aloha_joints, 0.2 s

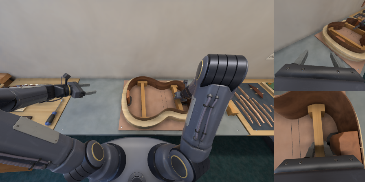R joints -20 37 -52 114 56 20 108, 473 -332 901, 37 -1 -93, -1 -100 0, 28. L joints 26 10 -11 111 54 54 59, 453 309 1053, 57 -59 -57, -71 -70 0, 77. Torso joints 538. Base. Head 0 52. Camera 48 0 1545, 61 0 -79, 0 -100 0
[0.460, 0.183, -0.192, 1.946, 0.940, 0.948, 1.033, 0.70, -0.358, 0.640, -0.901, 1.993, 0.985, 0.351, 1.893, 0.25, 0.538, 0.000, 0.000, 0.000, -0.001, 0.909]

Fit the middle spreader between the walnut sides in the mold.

[0.460, 0.183, -0.193, 1.946, 0.940, 0.948, 1.033, 0.70, -0.360, 0.641, -0.905, 1.992, 0.982, 0.354, 1.897, 0.35, 0.538, 0.000, 0.000, 0.000, -0.001, 0.909]
